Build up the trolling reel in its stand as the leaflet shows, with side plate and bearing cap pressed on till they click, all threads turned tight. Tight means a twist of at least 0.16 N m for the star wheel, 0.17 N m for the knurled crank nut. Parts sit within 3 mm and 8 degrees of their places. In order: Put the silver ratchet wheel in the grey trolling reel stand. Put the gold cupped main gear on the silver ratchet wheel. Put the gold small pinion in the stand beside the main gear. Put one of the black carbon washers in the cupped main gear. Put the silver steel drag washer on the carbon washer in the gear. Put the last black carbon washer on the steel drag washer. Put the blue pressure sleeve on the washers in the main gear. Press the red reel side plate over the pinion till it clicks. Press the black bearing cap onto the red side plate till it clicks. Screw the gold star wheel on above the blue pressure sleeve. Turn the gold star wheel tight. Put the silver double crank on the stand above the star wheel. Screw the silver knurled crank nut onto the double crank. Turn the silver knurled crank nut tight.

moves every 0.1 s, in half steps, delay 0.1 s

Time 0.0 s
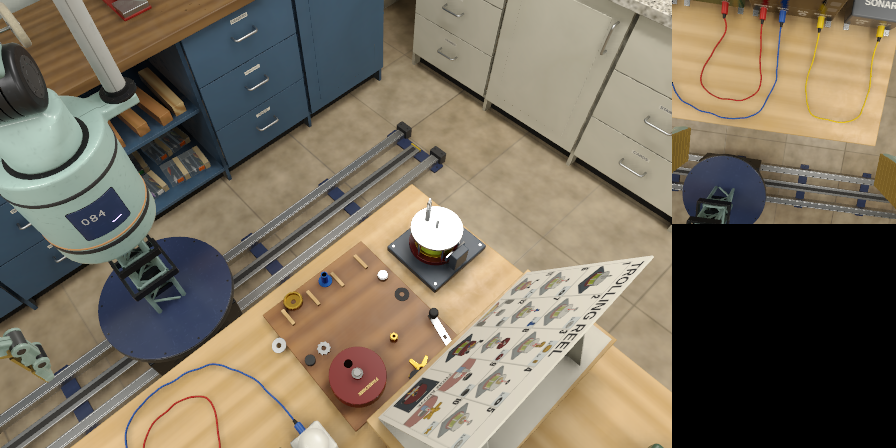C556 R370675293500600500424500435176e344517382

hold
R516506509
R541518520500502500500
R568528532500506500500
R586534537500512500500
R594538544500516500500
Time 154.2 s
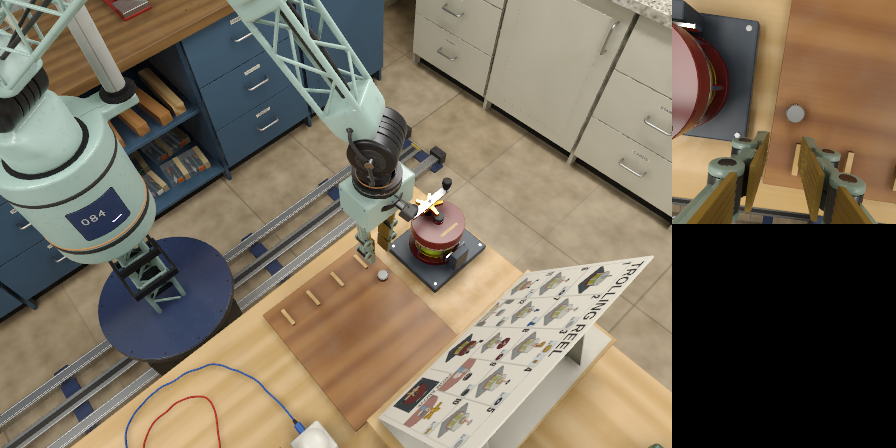C556 R510741394499600500428500430033e444561413

R509508477500434498500
R511512477500438498500
R507518480500452500500
R505520488498470500500
R502518492498484498500
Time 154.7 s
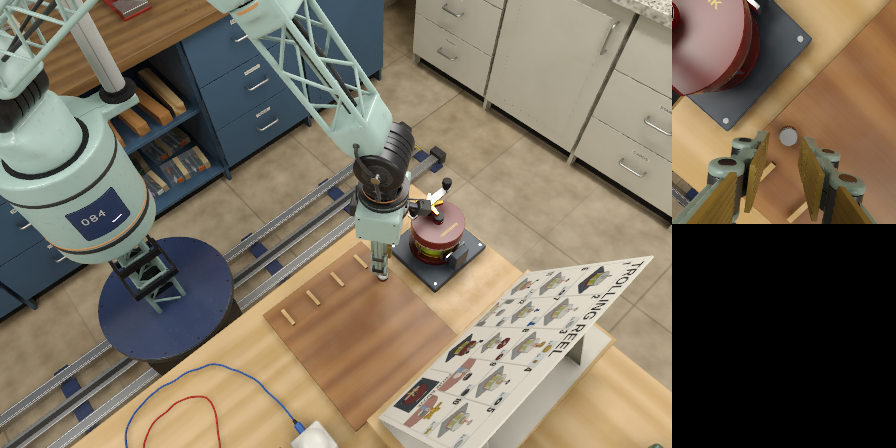C556 R512744388499600500478500402033e446564410

R502514498
R500510500
R500506500
hold
hold
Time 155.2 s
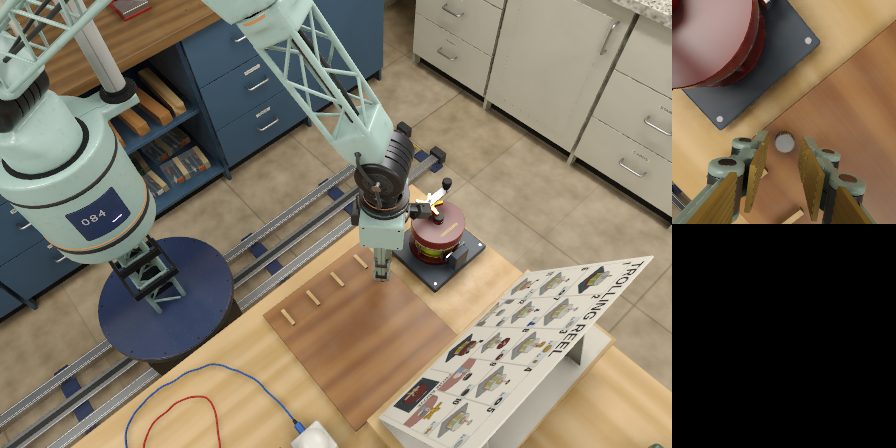C556 R513747387500600500485500401033e448567409

hold
hold
R500514500
R498526500
R500532500
R500526500
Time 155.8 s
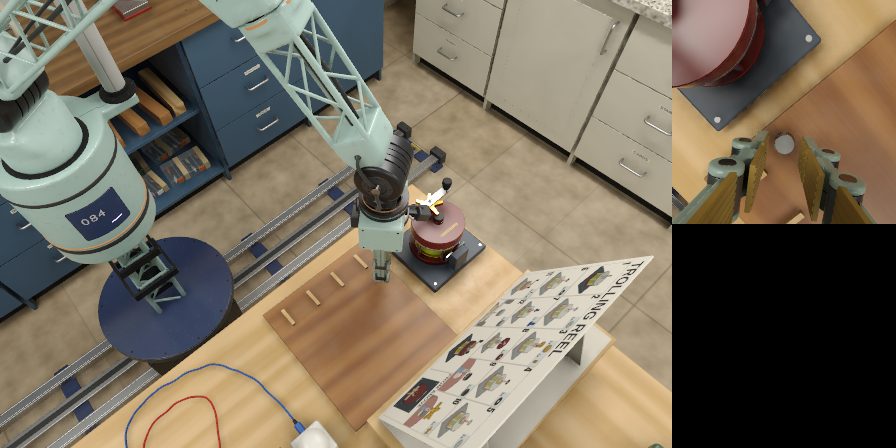C556 R513751387500600500485500401033e450570408

R500520500
R500514500
R500506500
hold
R500500500500500500467
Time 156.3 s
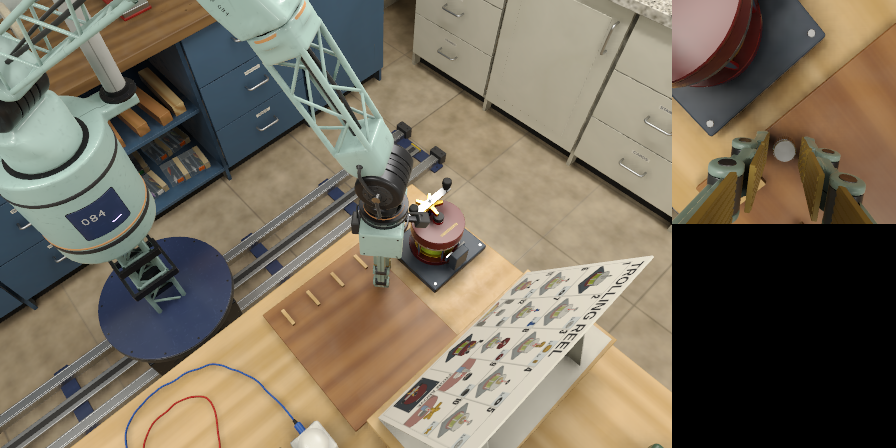C556 R513755387500600500485500401033e451572408

hold
hold
hold
hold
hold
hold
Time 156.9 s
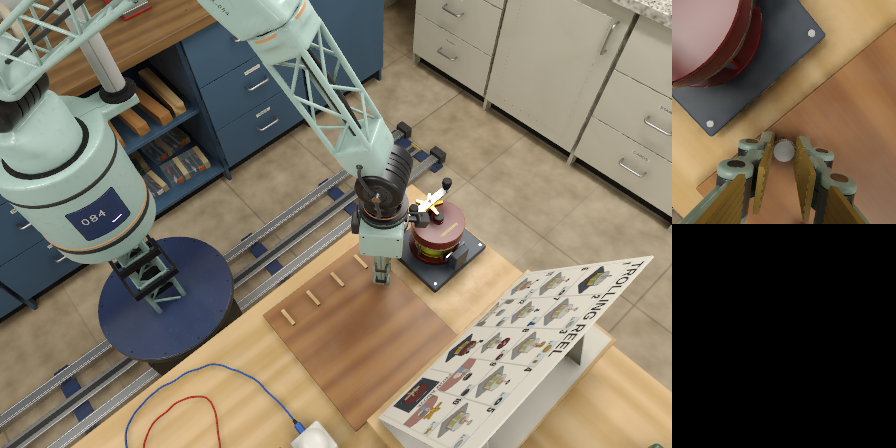C556 R513755387500600500485500401022e451572408

hold
R500476500
R500450500500492500500
R498430500500468500500
R500428500500444502500
R502430502502432504500
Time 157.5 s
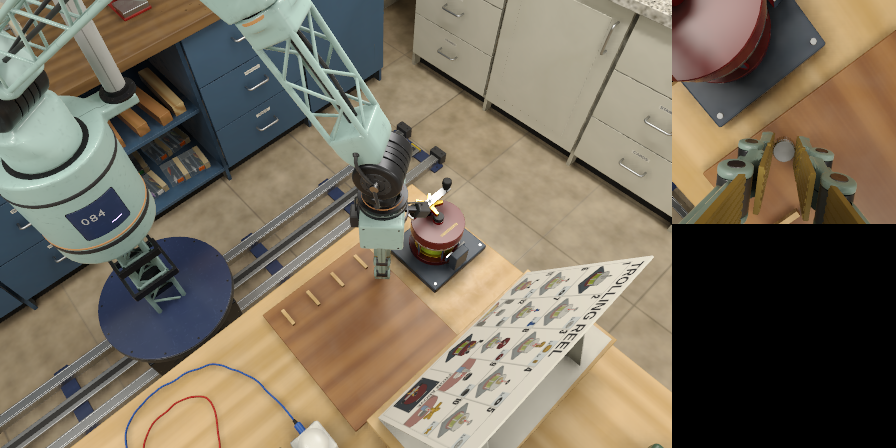C556 R513744387501600499502499400022e445563410

R504436504502430502500
R506444504500428502500
R508446504500428502500
R510450507500430502500
R510452509500430500500
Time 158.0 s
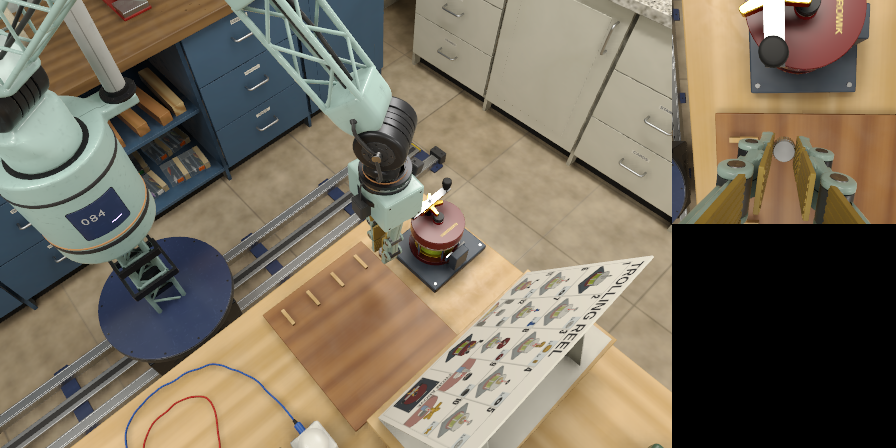C556 R514729388500600499558499419022e440556412

R511454511500430500500
R513454513500430500500
R517458515500430502500
R521460519500428502500
R525462521500428500500
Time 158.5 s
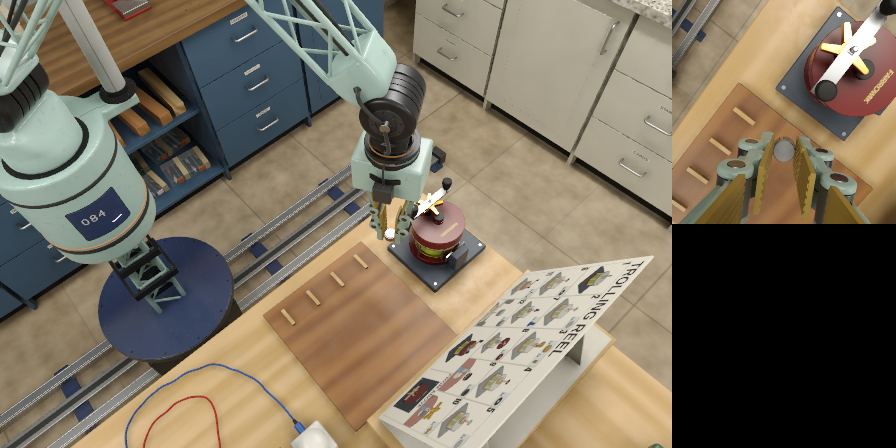C556 R518715391500600499598500479022e435549417

R525464523500430500500
R529468526500430500500
R532474530502430500500
R538480534502430500500
R540484536500430500500
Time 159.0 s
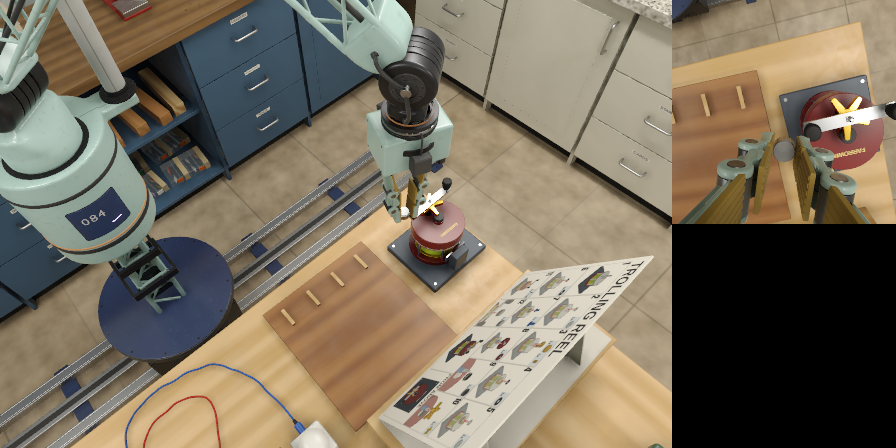C556 R524707398500600499592500538022e435548421

R546492541500430500500
R549500545500434498500
R544514541500452498500
R536522534502470498500
R523530519502486498500
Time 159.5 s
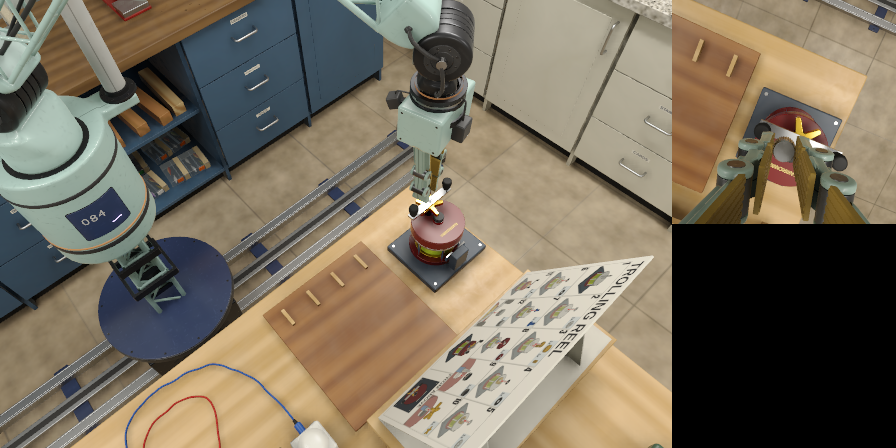C556 R537707410499600499552501585022e443555429

R510534507
R502528502
R500518500
R498512500
hold
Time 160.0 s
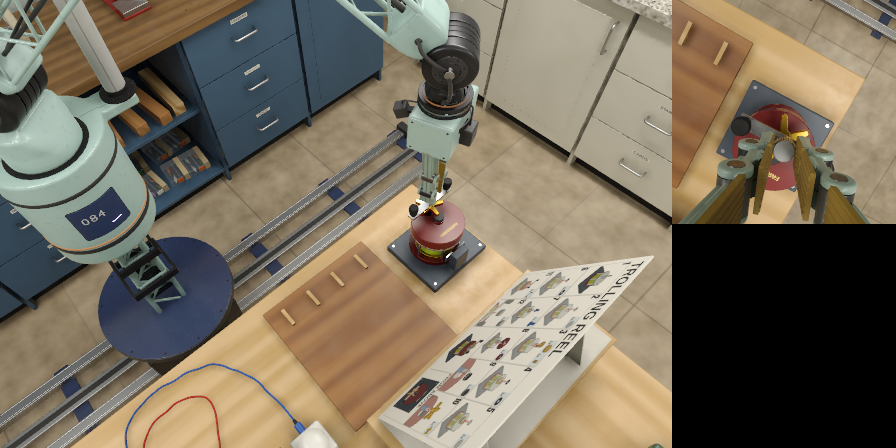C556 R539713412500600500549500587022e446558428

hold
R500500500
hold
hold
R500504500
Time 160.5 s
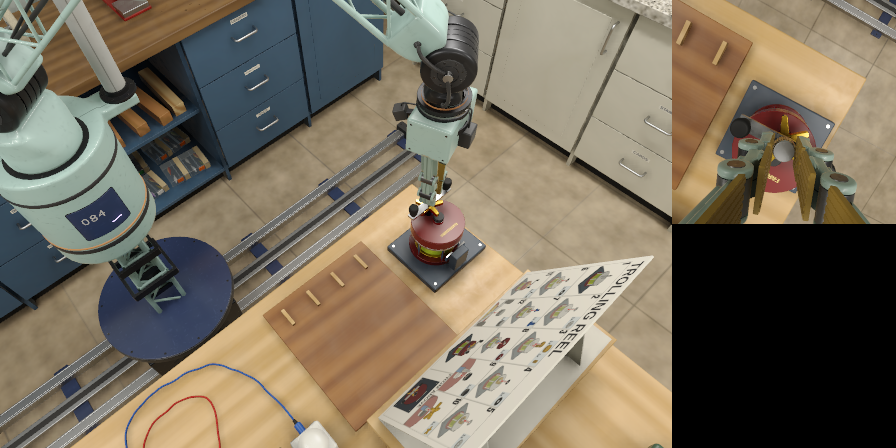C556 R539714412500600500549500587022e446558428

R500510500
R500514500
R500512500
R500506500
R500502500
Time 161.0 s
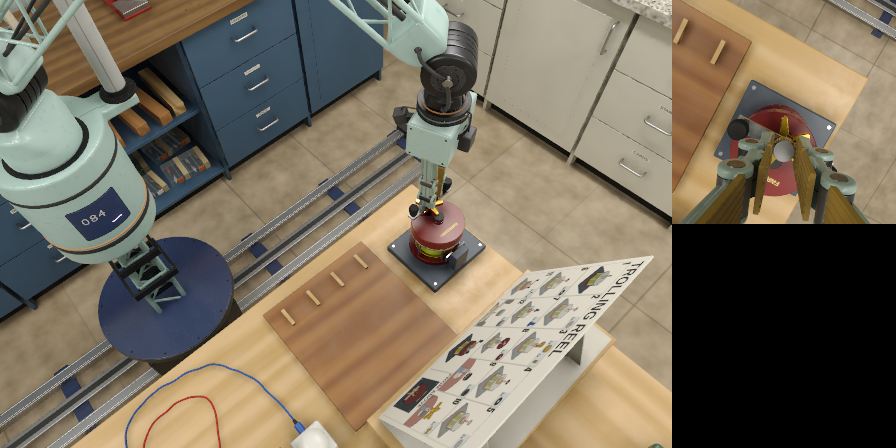C556 R539716412500600500549500587022e447560428

hold
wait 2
R500504500500504500500
R500504500500528500500
R500504500500556500500
R500504500500574500500
